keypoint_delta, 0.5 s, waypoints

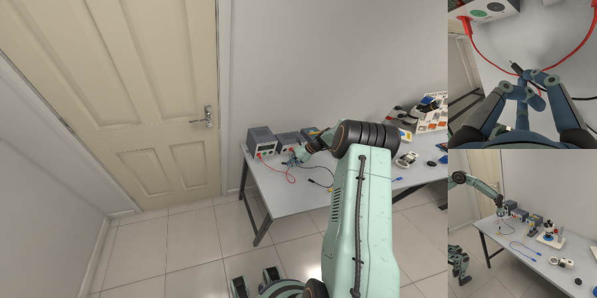R 377 669 568, -39 90 18, 82 43 -38, 13, tips 0 27 99, 7 5 146, -8 4 146. Base. Camera 1498, 0 70 71, 100 0 0

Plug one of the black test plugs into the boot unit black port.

R512483485558506545522494539t500501500i489499495m510499495 B500500500
